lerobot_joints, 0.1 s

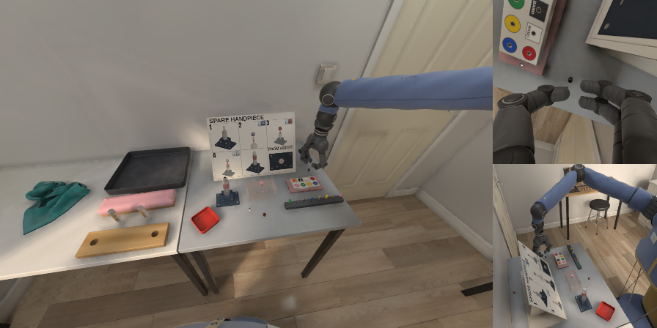R joints 108 39 -117 97 -73 12 114, 807 -270 35, -1 0 -100, 84 54 -1, 14, tips 0 -19 159, 15 17 159, -15 17 159. Torso joints 573. Base. Camera 141 2 597, 75 7 -66, 9 -100 0
{"j1.pos": 108.4, "j2.pos": 38.8, "j3.pos": -117.0, "j4.pos": 96.9, "j5.pos": -73.5, "j6.pos": 12.3, "j7.pos": 113.7, "grip.pos": 9, "thumb_x.pos": 0.0, "thumb_y.pos": -19.5, "thumb_z.pos": 158.6, "index_x.pos": 15.2, "index_y.pos": 17.4, "index_z.pos": 159.5, "middle_x.pos": -15.2, "middle_y.pos": 17.4, "middle_z.pos": 159.5, "t1.pos": 573.5, "forward.pos": 0.0, "left.pos": 0.0, "turn_left.pos": 0.0}

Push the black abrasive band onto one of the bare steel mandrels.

{"j1.pos": 108.4, "j2.pos": 39.1, "j3.pos": -117.0, "j4.pos": 97.4, "j5.pos": -73.5, "j6.pos": 12.2, "j7.pos": 113.9, "grip.pos": 10, "thumb_x.pos": 0.0, "thumb_y.pos": -19.4, "thumb_z.pos": 158.7, "index_x.pos": 15.2, "index_y.pos": 17.7, "index_z.pos": 159.6, "middle_x.pos": -15.2, "middle_y.pos": 17.7, "middle_z.pos": 159.6, "t1.pos": 573.5, "forward.pos": 0.0, "left.pos": 0.0, "turn_left.pos": 0.0}
